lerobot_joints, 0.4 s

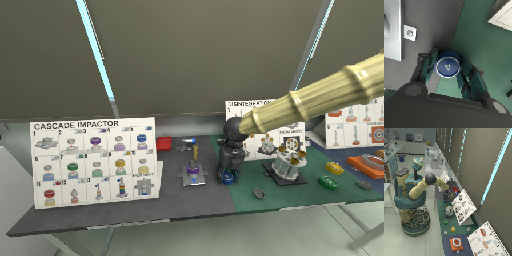R joints 149 26 39 131 -53 -51 54, 522 -85 22, 0 0 -100, 23 -97 0, 53. Torso joints 399. Base. Camera 140 12 472, 85 12 -51, 14 -99 0
{"j1.pos": 148.6, "j2.pos": 25.9, "j3.pos": 38.8, "j4.pos": 130.9, "j5.pos": -52.8, "j6.pos": -50.7, "j7.pos": 53.7, "grip.pos": 48, "t1.pos": 398.6, "forward.pos": 0.0, "left.pos": 0.0, "turn_left.pos": 0.0}

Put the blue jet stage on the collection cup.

{"j1.pos": 149.1, "j2.pos": 26.1, "j3.pos": 39.1, "j4.pos": 130.7, "j5.pos": -52.3, "j6.pos": -51.3, "j7.pos": 53.4, "grip.pos": 41, "t1.pos": 398.7, "forward.pos": 0.0, "left.pos": 0.0, "turn_left.pos": 0.0}
